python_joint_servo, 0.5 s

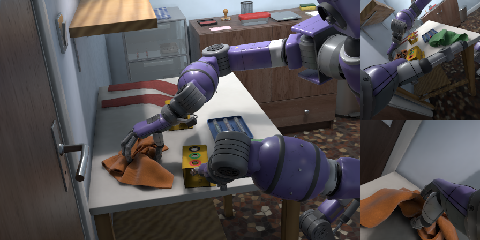R joints 114 50 -84 101 30 -71 78, 670 -241 814, 26 -8 -96, 92 -28 28, 61, tips 15 9 124, 21 83 125, 4 86 124, -12 84 122. L joints 106 25 -50 65 97 -92 -63, 598 83 838, -1 -6 -100, 16 99 -6, 63, tips 123 -19 41, 21 -42 64, 5 -153 102, -18 -145 97. Torso joints 262. Base. Camera 984 797 1432, -35 -83 -43, -90 43 -8
right.servo_j([1.997, 0.876, -1.472, 1.759, 0.531, -1.235, 1.355])
right.gripper.move(0.061)
right.move_thumb(0.015, 0.009, 0.124)
right.move_index(0.021, 0.083, 0.125)
right.move_middle(0.004, 0.086, 0.124)
right.move_ring(-0.012, 0.084, 0.122)
left.servo_j([1.856, 0.439, -0.868, 1.143, 1.685, -1.613, -1.104])
left.gripper.move(0.063)
left.move_thumb(0.123, -0.019, 0.041)
left.move_index(0.021, -0.042, 0.064)
left.move_middle(0.005, -0.153, 0.102)
left.move_ring(-0.018, -0.145, 0.097)
torso.move(0.262)
base.move(0.000, 0.000, 0.000)

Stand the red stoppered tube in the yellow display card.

right.servo_j([2.116, 0.904, -1.439, 1.782, 0.660, -1.298, 1.264])
right.gripper.move(0.058)
right.move_thumb(0.015, 0.010, 0.124)
right.move_middle(0.004, 0.084, 0.125)
left.servo_j([1.856, 0.439, -0.868, 1.144, 1.685, -1.613, -1.102])
left.move_middle(0.005, -0.153, 0.101)
